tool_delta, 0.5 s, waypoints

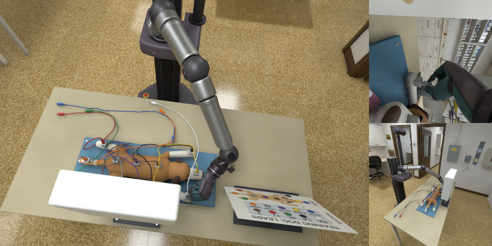R 72 988 155, -80 59 -10, 6 -9 -99, 0, tips 15 37 123, 16 59 126, 7 45 63, -10 43 56, -22 42 51. Base. Camera 1079, 5 90 44, 100 -5 0

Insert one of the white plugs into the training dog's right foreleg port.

R508500508502500498501t504532484i508465481m500500500r500500500l500500500 B500500500
